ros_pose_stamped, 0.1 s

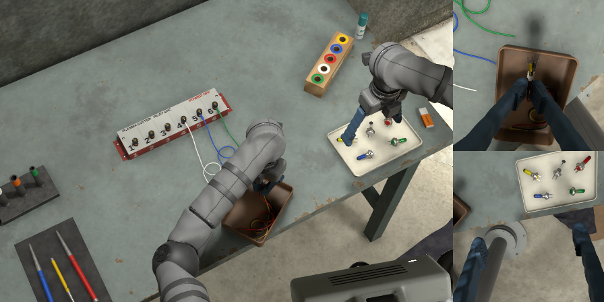R 470 -369 234, 0 0 -100, 0 -100 0, 124. L 520 -111 60, 1 -2 -100, -84 -54 0, 5. Camera -113 305 1624, 43 -21 -88, -45 -89 0
right_pose: {position: {x: 0.4697, y: -0.3695, z: 0.2338}, orientation: {x: 1.000, y: 0.000, z: 0.000, w: 0.000}}
right_gripper: {position: 0.1240}
left_pose: {position: {x: 0.5200, y: -0.1108, z: 0.0597}, orientation: {x: 0.877, y: -0.481, z: 0.011, w: 0.006}}
left_gripper: {position: 0.0045}

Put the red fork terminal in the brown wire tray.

right_pose: {position: {x: 0.4697, y: -0.3694, z: 0.2338}, orientation: {x: 1.000, y: 0.000, z: 0.000, w: 0.000}}
left_pose: {position: {x: 0.5234, y: -0.1092, z: 0.0319}, orientation: {x: 0.879, y: -0.477, z: 0.014, w: 0.008}}
left_gripper: {position: 0.0000}
